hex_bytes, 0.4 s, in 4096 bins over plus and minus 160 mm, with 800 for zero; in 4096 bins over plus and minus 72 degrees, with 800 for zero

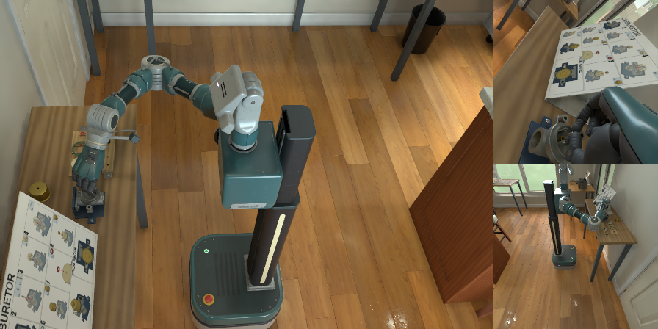R -350 1239 777, -21 96 -17, -9 -19 -98, 0, tips 17 38 107, 19 52 109, 6 43 71, -10 40 63, -22 39 57. Base. Camera 2193, 8 81 59, 100 -9 0

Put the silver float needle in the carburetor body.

8097F884380080B7FCFFF800800800800800800800800800800800800800800800800800800
